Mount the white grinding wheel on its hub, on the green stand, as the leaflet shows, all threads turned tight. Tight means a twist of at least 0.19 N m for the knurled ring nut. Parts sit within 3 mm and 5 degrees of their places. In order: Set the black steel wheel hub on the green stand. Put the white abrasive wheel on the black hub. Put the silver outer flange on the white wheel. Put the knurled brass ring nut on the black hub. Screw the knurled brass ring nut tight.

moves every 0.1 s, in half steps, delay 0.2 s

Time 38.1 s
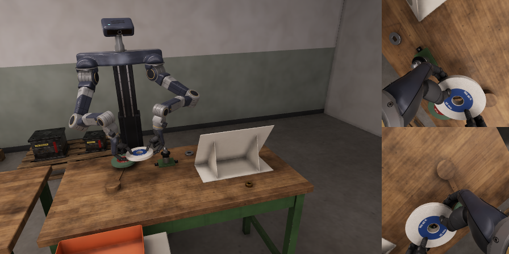C522 R417655548571564531442577475016t515533623i524565625m507564625r490543556l478541551e337621585 L443655559430564469442423474016t514467623i523435624m506435625r490458556l478458551e501603639

R568492562499492502500 L566492571503494497500e521494585
R568496562499494502500t504526489m498484492 L566496571503494497500e514492584
R563502558499494502500 L561502567503494497500e507492583
R557510553499492502500 L555510562501494498500e499494574
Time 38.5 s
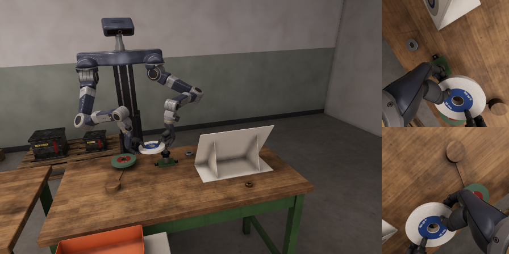C522 R433654562569564535443577471016t515533623i524564625m507564625r490543556l478541551e346620585 L457654574431563465443423471016t514467623i523435624m506435625r490458556l478458551e505603659

R545516542 L543516548501496498500e497496558
R530518529500496503500 L529516533501498496500
R518512516 L517510520502498494500
hold
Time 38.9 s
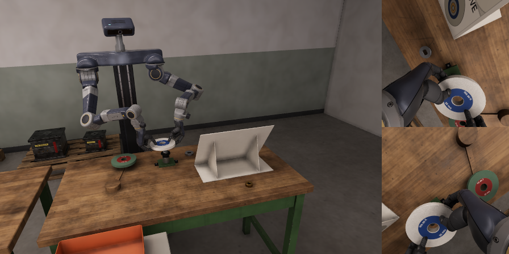C522 R445656572567564537444577469016t515533623i524564625m506564625r490543556l478541551e354619586 L469656586432563462445422469016t514467623i523435625m506435625r490458556l478458551e504602674

hold
hold
L497498503
R497498503497500503500
